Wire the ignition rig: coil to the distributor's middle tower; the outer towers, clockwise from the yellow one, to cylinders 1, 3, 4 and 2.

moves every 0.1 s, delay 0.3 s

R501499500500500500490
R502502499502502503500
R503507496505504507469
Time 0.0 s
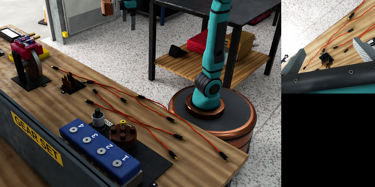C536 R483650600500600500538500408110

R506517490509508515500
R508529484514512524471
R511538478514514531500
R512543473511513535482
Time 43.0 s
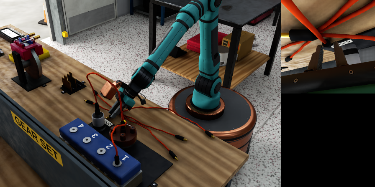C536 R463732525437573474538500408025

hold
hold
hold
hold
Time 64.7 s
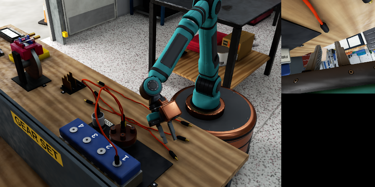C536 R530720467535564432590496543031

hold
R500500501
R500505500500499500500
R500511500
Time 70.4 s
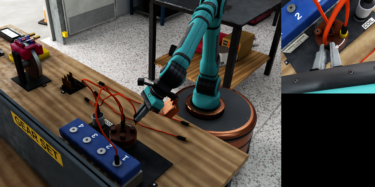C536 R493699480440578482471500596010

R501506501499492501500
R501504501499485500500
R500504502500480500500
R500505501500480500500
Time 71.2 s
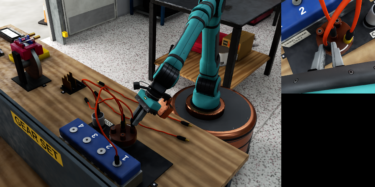C536 R491704479446577466448500585015

R499513501502500497500
R499513500
R500511501
R500510501501500499500
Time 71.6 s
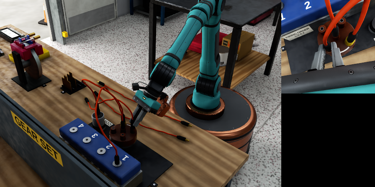C536 R491706479449577461440500580015

R500510501502500498500
hold
hold
hold
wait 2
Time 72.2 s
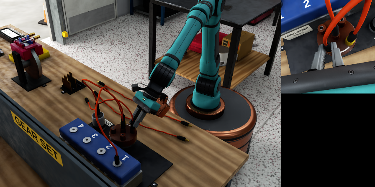C536 R491706479450577462440500580015

hold
R500504501501500499500
R500498501500500500500
R500497501
hold
hold
R500496501
R500495501
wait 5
R501498501500500500500
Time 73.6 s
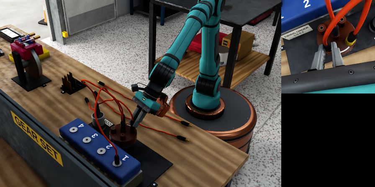C536 R491706479450578462440500580015

hold
hold
hold
R500498501500500500512
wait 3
R502498503
R505495506499501500500
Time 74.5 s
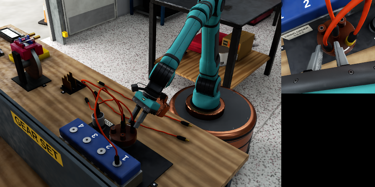C536 R491706479450578462440500580027

R509491512497504499500
R512488523491511497500
R510487534485520494500
R504487542477529490500
R496488544471535486500
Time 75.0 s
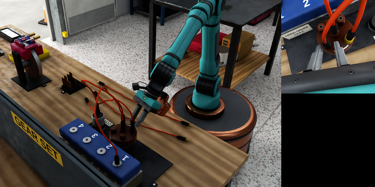C536 R493705482449577462443503582027

R489489543468538485500
R485490542466539484503
R482491541466539483500
R479492540466539483500
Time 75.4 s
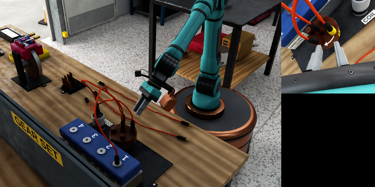C536 R493700497445573459480536591027

R476493539467539482500
R473494538467540482500
R470494539468541482500
R468496538470542483500
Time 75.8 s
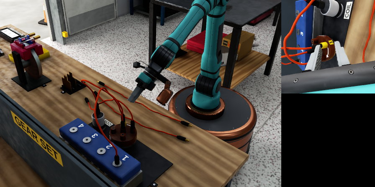C536 R486698510440568458528567569030

R466496537471543483500
R464497536472544483500
R463498536473545484500
R461499535474546485500
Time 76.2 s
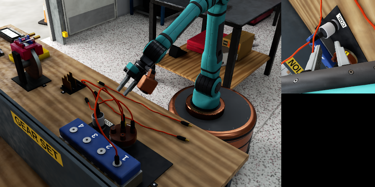C536 R473696526435567465571570503030

R460499534475547487500
R459500534476548488500
R460502533478548489500
R461503531479549490500
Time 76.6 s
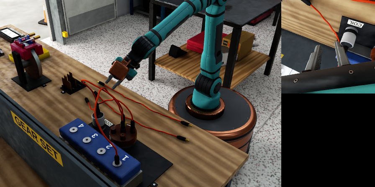C536 R459696539434572479566543439030

R463505528481551492500
R465507526484552493500
R469510522487553495500
R474513518491554496500
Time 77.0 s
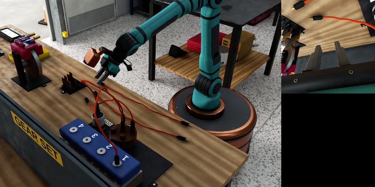C536 R443697550438579498518512402030

R480517512496555498500
R488521506503555499500
R496527498510554501500
R502531494516551502500
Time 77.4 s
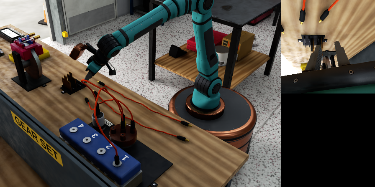C536 R432701557450584520458497409030

R504536494520547504500
R503534498520539505500
R502528501514525504500
R501517504508512502500
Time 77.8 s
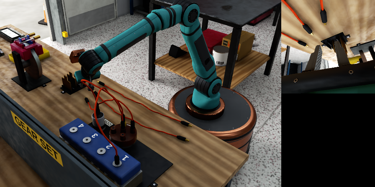C536 R430713558480579558406501465030

R501507504
hold
hold
hold
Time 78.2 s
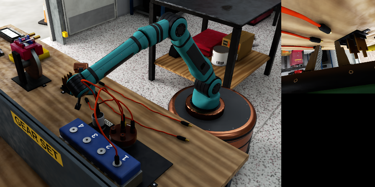C536 R430722558495567574400499494030

hold
hold
hold
hold
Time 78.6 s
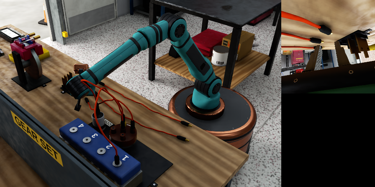C536 R430723558496567574400500495030

R501498501
hold
hold
R501499501
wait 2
R500503501
R500510502499500500500
R500518502
R501522502
R501520501
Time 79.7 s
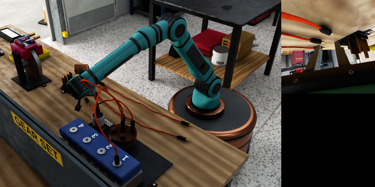C536 R430724558496567574400500495030

R500515501
R500507501
hold
R501499501
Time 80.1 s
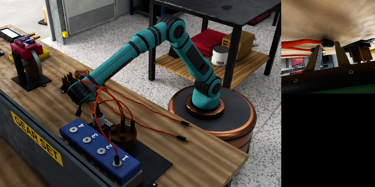C536 R430732558496567574400500495030

R501498501499500500470
hold
hold
hold
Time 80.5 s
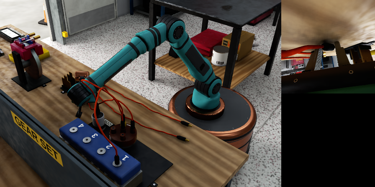C536 R430733558496567574400500495030

hold
hold
hold
R500493501
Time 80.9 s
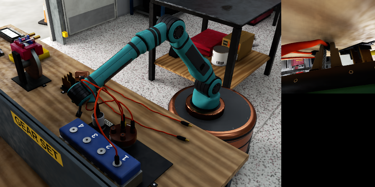C536 R430733558496568573400500495010

R500486498497500499500
R500473488490502496500
R499464476481503493500
R497460463470503489500
R496460452462503487500
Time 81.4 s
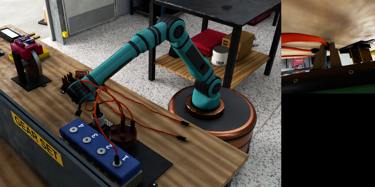C536 R430729557498571570400502496010

R495462444456501485500
R495463438453499484500
R495463435452496484500
R496463432453493485500
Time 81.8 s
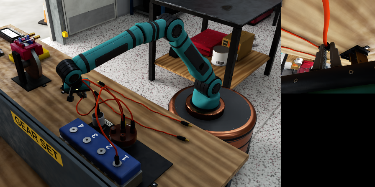C536 R429714539514593533402517495010

R498464429454490487500
R500466425457487490500
R504471423462483494500
R508477423468481499500
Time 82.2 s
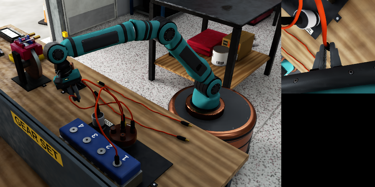C536 R427703517531594485407527476010

R515485427478479505500
R521490433488479510500
R525499443495482511500
R525505455499487510500
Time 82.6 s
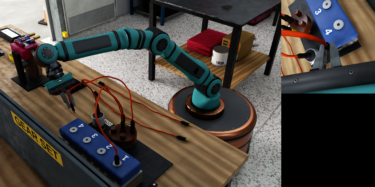C536 R430692485545576454419513442010

R520508471499493506500
R514505485
R507503495500499501500
hold
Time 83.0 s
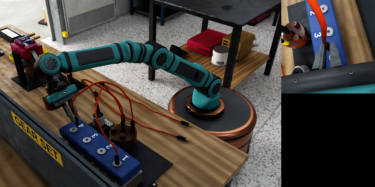C536 R438693468544580459430501428010

hold
hold
hold
hold
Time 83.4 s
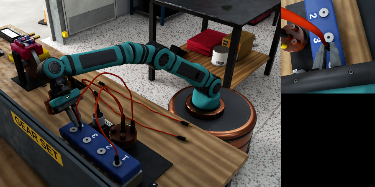C536 R441695465543581460432500427010

hold
hold
R501498502
hold
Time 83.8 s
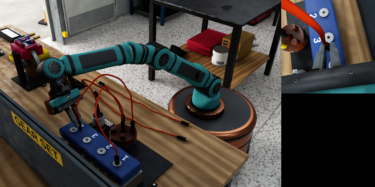C536 R441695465543581460432500427010

hold
R505499496499500500500
R510500491498500499500
R515502487
R515504487
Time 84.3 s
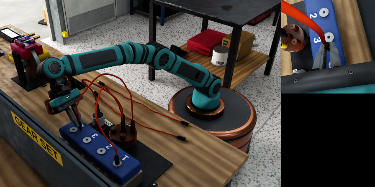C536 R441694465543580460432500427010

R512505490
R508506494
R504507498
R502507501500502500500
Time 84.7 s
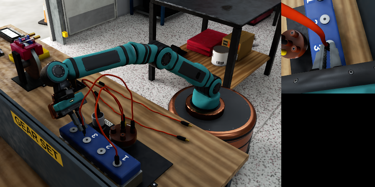C536 R446696460544579458432500427010

R501506502500508500500
R500503502500515500500
R500505502500520500500
R500505503501521500500
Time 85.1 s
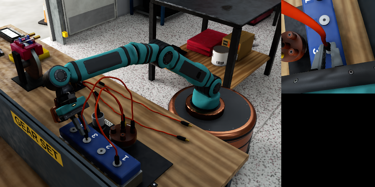C536 R447699459544579458430500428013

R500507503501518501500
R500509503501513501500
R500509502502507501500
R500510502503503501500
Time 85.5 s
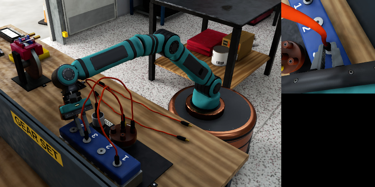C536 R447701459531579446414499449015

R500512502504501500500
R500513502504500500500
hold
hold
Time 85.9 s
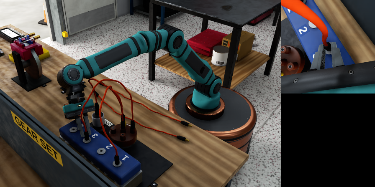C536 R447702459526579444411498455015

hold
R500509502504500501500
hold
R500509502503500501500
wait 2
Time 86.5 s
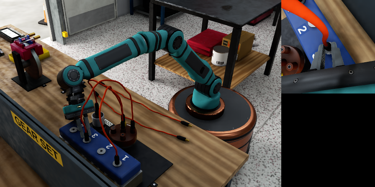C536 R447703459527579445411499455015

hold
R500503502502500500500
R500497503501500499500
R500496503
hold
R500495503500500501500
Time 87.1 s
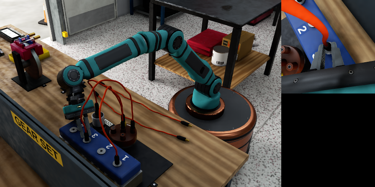C536 R447703459527579445410500456015

hold
hold
R501498502500500500500
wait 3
R501498501500500500500
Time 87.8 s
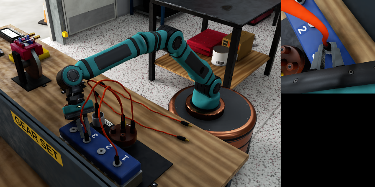C536 R447703459527579445410500456015

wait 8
R501498501500500500512
hold
hold
hold
R499498504
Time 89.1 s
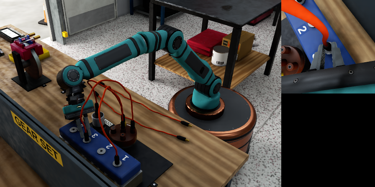C536 R447703459527579445410500456026

R497496508
R494494516500499500500
R489494526
R485495535
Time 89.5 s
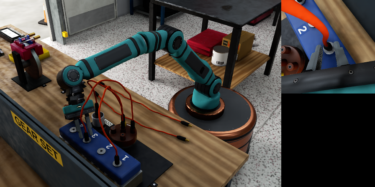C536 R447703459527579445410500456027

R481496543
R481495549499498502500
R483495553497495504500
R489494556493490509500
